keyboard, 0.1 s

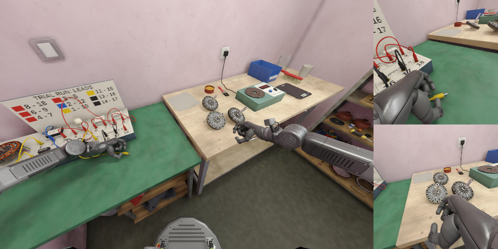R 229 470 386, -67 74 2, 3 0 100, 12, tips 17 28 106, 18 66 108, 6 43 74, -10 40 66, -22 39 60. L -343 593 374, 50 87 -5, -11 0 -99, 11, tips 18 -28 106, 17 -66 108, 6 -43 74, -10 -40 66, -21 -39 59. Base. Head 0 45. Camera 1460, 0 71 70, 100 0 0

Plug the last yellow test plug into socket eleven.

R> x1
